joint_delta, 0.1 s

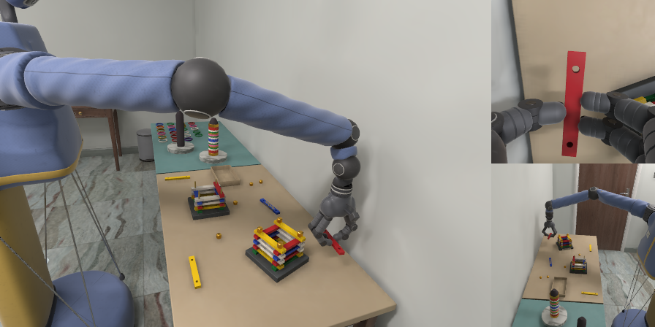R joints 98 44 -124 55 -69 20 -68, 918 -633 77, 1 -1 -100, -99 15 -1, 14, tips 0 -19 158, 15 17 159, -15 17 159. Torso joints 681. Base. Camera 355 -1170 644, 38 84 -40, 92 -39 5

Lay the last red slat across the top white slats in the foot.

R551528500594475482544486t500504498i500497499m500497499 B500500500
